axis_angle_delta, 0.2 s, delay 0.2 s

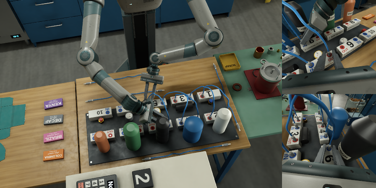R 787 15 877, 27 72 -65, 94 -34 0, 28. L 633 -61 875, 70 -32 -64, -42 -91 0, 28. Base. Camera 1499 -175 2326, -54 5 -84, 16 99 -5

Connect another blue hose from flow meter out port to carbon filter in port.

right position: -0.7 -2.6 1.7; rotation: 0.38 0.92 0.06 0.2; gripper: 2.8
left position: -1.7 0.8 1.2; rotation: 0.76 0.38 -0.53 0.9
base: 0.0 0.0 0.0
